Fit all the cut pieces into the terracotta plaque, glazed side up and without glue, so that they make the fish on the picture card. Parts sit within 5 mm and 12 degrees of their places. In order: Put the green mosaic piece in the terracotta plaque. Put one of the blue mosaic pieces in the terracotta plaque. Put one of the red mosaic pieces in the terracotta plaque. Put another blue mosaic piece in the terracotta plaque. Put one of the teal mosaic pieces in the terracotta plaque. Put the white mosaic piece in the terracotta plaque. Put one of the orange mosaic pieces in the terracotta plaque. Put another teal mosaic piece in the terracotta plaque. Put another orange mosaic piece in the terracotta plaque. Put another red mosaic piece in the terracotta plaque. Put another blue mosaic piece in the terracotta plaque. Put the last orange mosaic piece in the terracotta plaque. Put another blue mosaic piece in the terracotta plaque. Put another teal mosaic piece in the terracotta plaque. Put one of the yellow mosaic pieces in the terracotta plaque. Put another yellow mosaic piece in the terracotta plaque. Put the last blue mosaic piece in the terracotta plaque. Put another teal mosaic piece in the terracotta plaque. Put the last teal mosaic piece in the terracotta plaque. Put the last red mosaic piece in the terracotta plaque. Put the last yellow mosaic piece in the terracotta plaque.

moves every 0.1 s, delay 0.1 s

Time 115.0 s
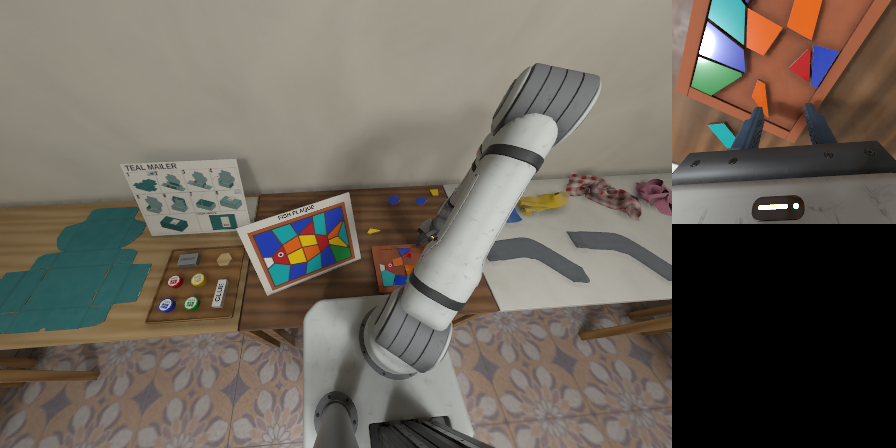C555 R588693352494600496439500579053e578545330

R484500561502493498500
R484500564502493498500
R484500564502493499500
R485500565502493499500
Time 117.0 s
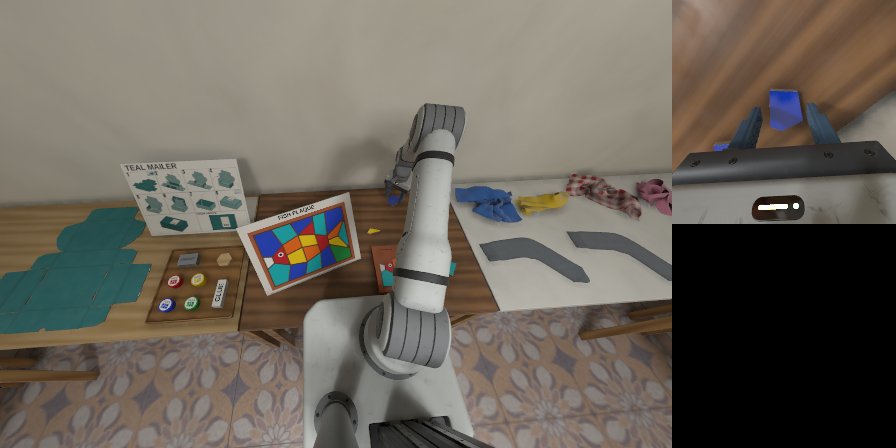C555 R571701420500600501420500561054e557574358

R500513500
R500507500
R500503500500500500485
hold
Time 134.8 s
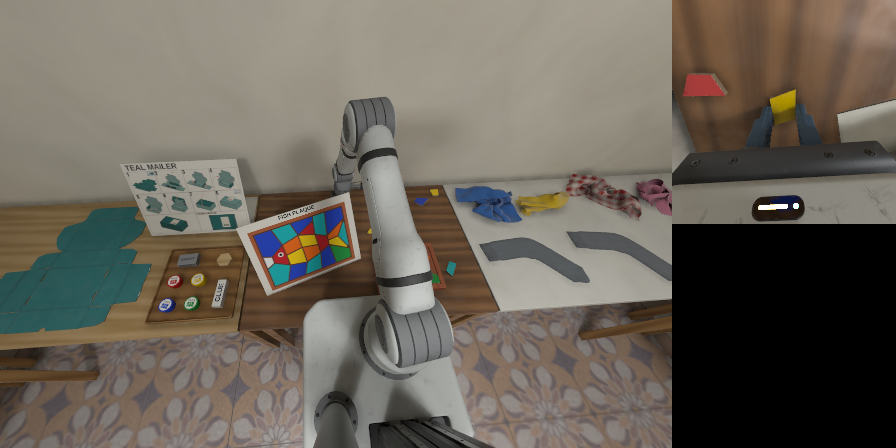C555 R510704406500600501520501402027e521568355

R503475500500498500500
R507475500499496500500
R519478502499490500500
R532483503500482500500
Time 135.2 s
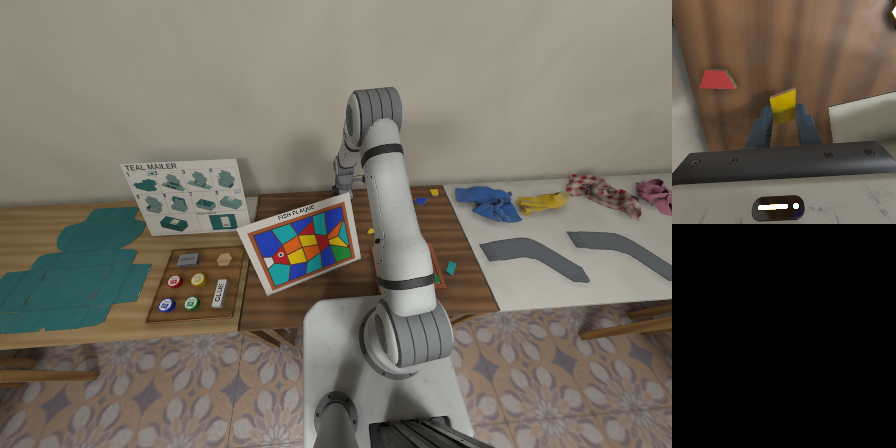C555 R512695407500600501524501403027e522562352

R548490500500473500500
R556496496500465500500
R557500490500460500500
R553500485500458499500
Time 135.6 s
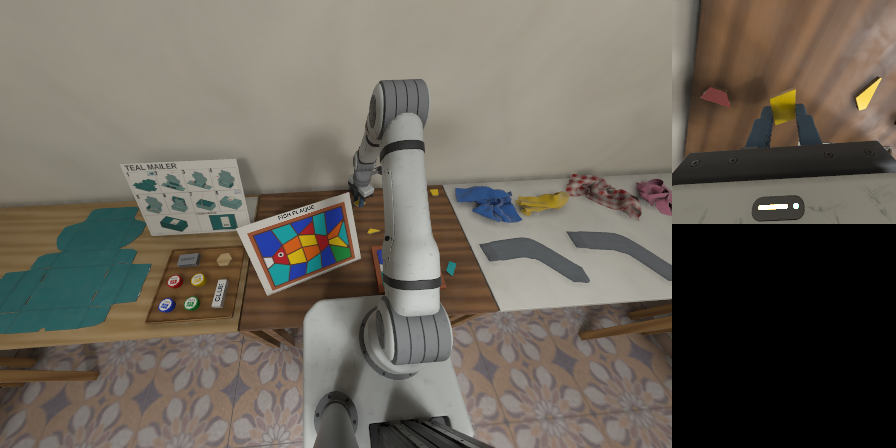C555 R534692405499600501566501425027e536557351

R547499478500458499500
R542499472500458499500
R536500467500458500500
R532500464500457500500
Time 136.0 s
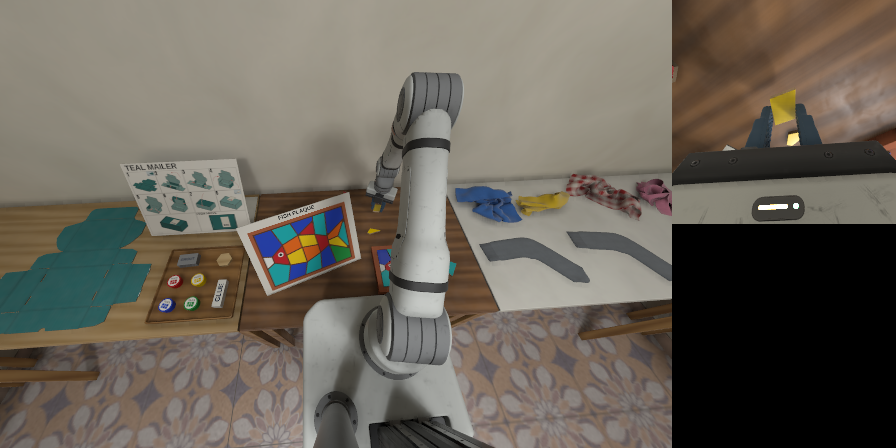C555 R550692397500600501595501467027e545554348

R527500459500457499500
R524499456500458499500
R521499453500458499500
R520499452499458500500
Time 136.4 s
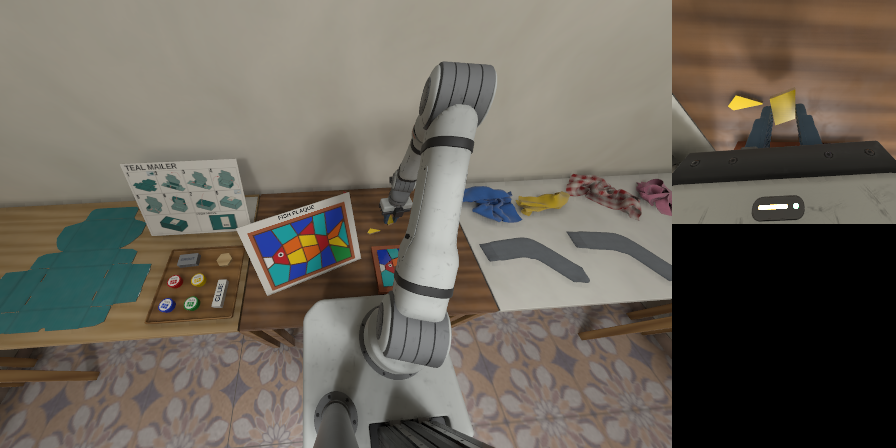C555 R562692378500600501594500533027e554547342

R518500449499458500500
R517500449500458500500
R516500448500458500500
R516500449500459500500
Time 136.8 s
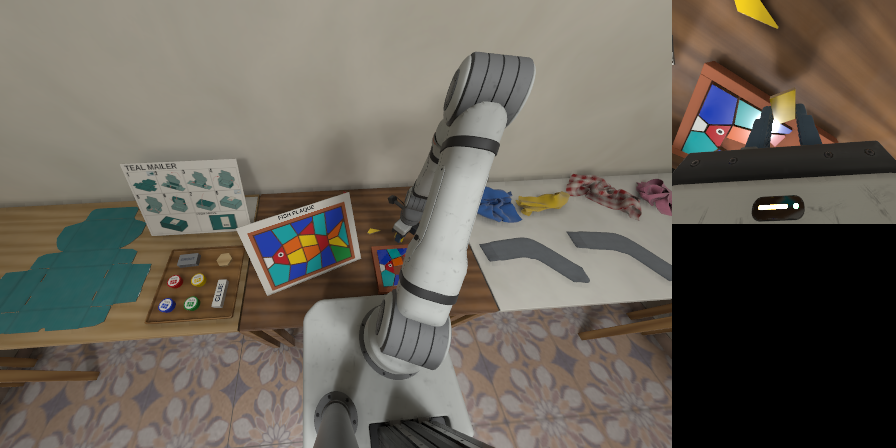C555 R568692360500600501566499575027e560544337

R514504456500464499500
R512507465500471499500
R507508477499480500500
R505505486499487500500
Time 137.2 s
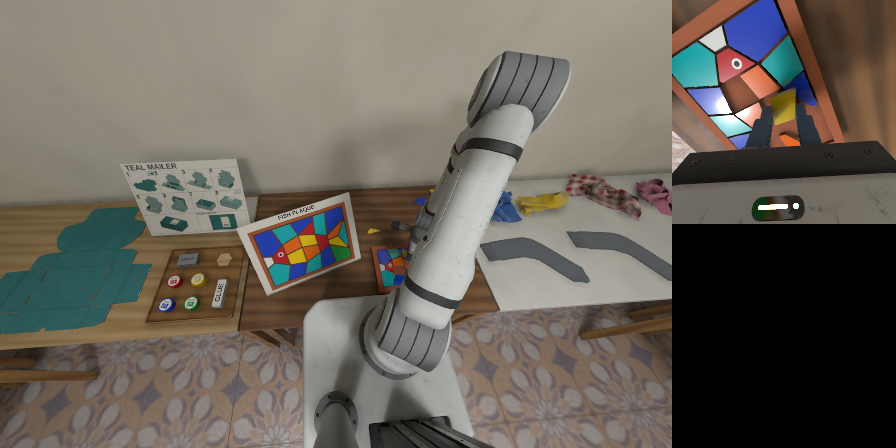C555 R574694343501600501525499597027e568543333

R503502494
R501501498500498500500
hold
hold
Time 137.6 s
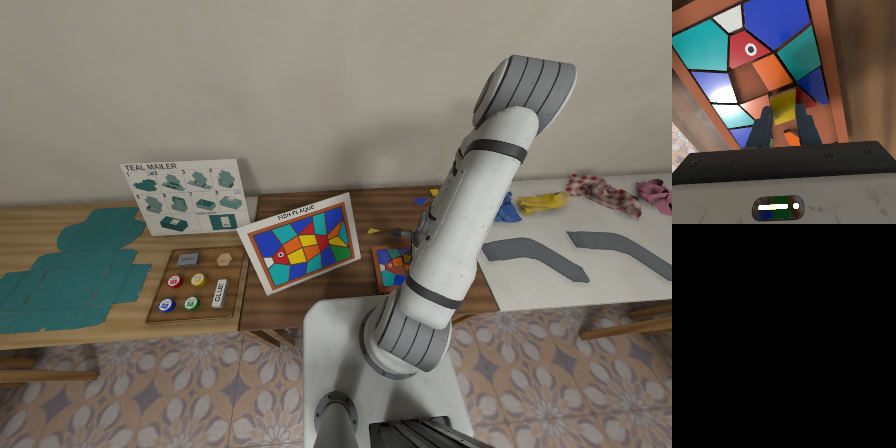C555 R575695341500600500517500598027e570544332

hold
R500501499
R500503499500501500500
R500505499
R500505500500501500500
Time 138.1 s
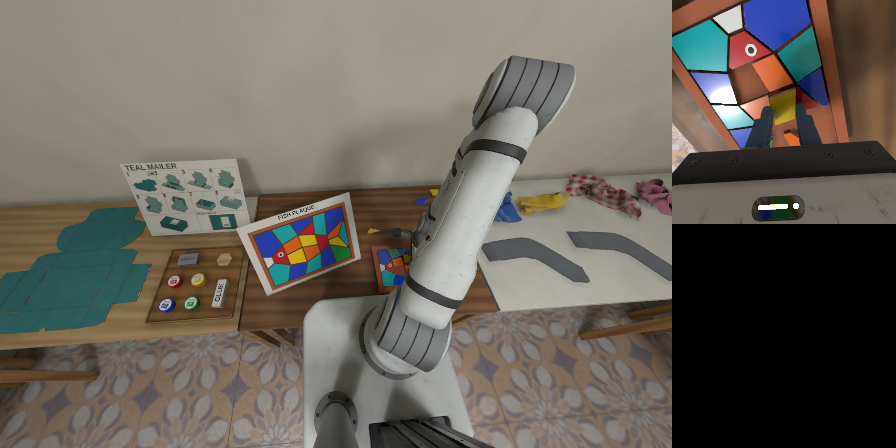C555 R575696341500600500518500598027e571545333

R500505500
R500506500
R500506500500500500510
R500503500500500500506
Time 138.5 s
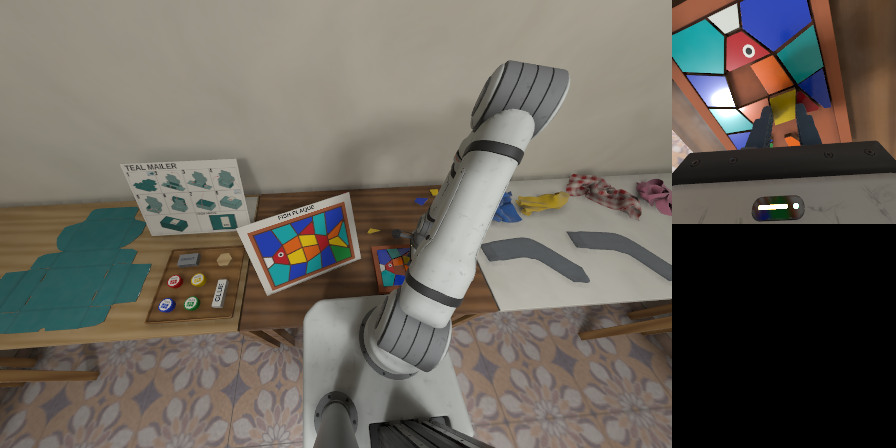C555 R575698341500600500519500598027e572546335

hold
hold
hold
hold
